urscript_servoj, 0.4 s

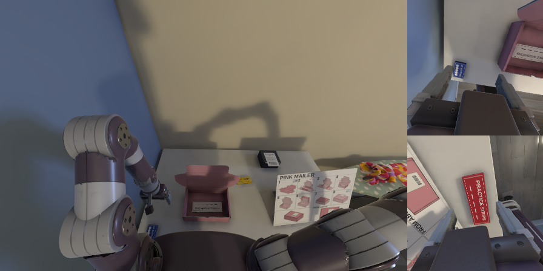R joints 73 52 16 90 1 22 20, 184 -595 867, 1 -1 -100, -100 8 -1, 84. L joints 7 15 22 136 0 7 -7, 293 218 971, 0 0 -100, 0 -100 0, 94. Torso joints 775. Base. Camera 24 0 1655, 73 1 -69, 2 -100 0
servoj([1.2799, 0.8988, 0.2729, 1.5686, 0.0253, 0.3911, 0.3506]) # right
rq_move(26) # right
servoj([0.1286, 0.2587, 0.3791, 2.3692, -0.0043, 0.1297, -0.1226]) # left
rq_move(1) # left
set_torso([0.775])
set_base([0.000, 0.000, 0.0000])

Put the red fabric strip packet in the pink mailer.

servoj([1.2676, 1.0057, 0.3359, 1.5397, -0.0062, 0.2479, 0.4009]) # right
servoj([0.1272, 0.2584, 0.3791, 2.3696, -0.0053, 0.1295, -0.1205]) # left
set_base([0.000, 0.000, -0.0001])
